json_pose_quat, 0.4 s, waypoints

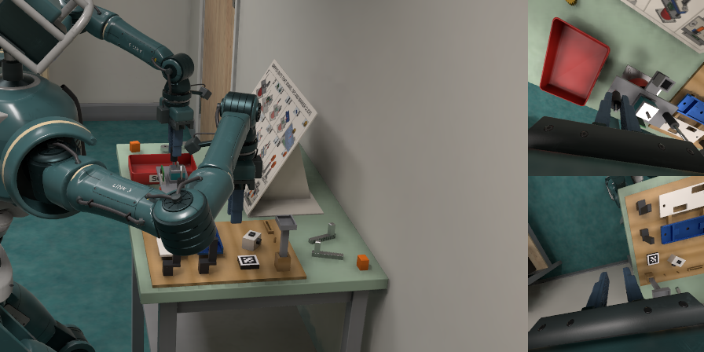R 368 -302 190, 0 -1 -100, 28 96 0, 26. L 448 196 109, -1 0 -100, -1 -100 0, 16. Base. Camera -293 -1592 930, 44 80 -41, 89 -46 7
{"right": {"position": [0.368, -0.302, 0.190], "rotation": [0.001, 0.139, 0.990, -0.002], "gripper": 0.026}, "left": {"position": [0.448, 0.196, 0.109], "rotation": [0.001, 1.000, -0.003, -0.004], "gripper": 0.016}, "base": [0.000, 0.000, 0.000]}

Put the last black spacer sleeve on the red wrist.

{"right": {"position": [0.368, -0.302, 0.191], "rotation": [0.001, 0.140, 0.990, 0.003]}, "left": {"position": [0.449, 0.197, 0.098], "rotation": [0.006, 1.000, -0.003, -0.005], "gripper": 0.000}, "base": [0.000, 0.001, 0.000]}
